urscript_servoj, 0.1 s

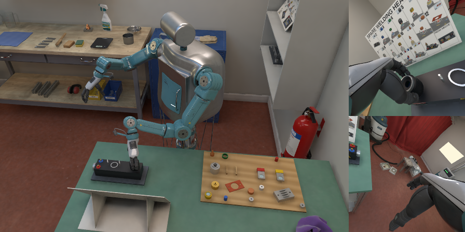R joints 29 47 -16 118 40 -90 31, 472 -315 249, 0 0 -100, 100 0 0, 96, tips 15 -12 123, 21 106 124, 4 106 125. L joints 29 -2 -29 87 -28 -113 87, 478 175 110, 1 -1 -100, -32 -95 0, 53, tips 15 -12 124, 24 -80 125, 7 -80 125. Torso joints 448. Base. Camera 866 1157 1283, -43 -64 -64, -83 56 -1
servoj([0.5127, 0.8273, -0.2813, 2.0669, 0.7041, -1.5647, 0.5405]) # right
rq_move(0) # right
set_thumb([0.015, -0.012, 0.123]) # right
set_index([0.021, 0.106, 0.124]) # right
set_middle([0.004, 0.106, 0.125]) # right
servoj([0.5115, -0.0331, -0.5020, 1.5122, -0.4867, -1.9800, 1.5245]) # left
rq_move(113) # left
set_thumb([0.015, -0.012, 0.124]) # left
set_index([0.024, -0.080, 0.125]) # left
set_middle([0.007, -0.080, 0.125]) # left
set_torso([0.448])
set_base([0.000, 0.000, 0.0000])

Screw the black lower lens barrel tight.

servoj([0.5149, 0.8264, -0.2819, 2.0698, 0.7043, -1.5683, 0.5426]) # right
servoj([0.5300, -0.1266, -0.4146, 1.4206, -0.5979, -2.0167, 1.5788]) # left
rq_move(116) # left
set_thumb([0.015, -0.013, 0.124]) # left
set_base([0.000, 0.000, 0.0003])
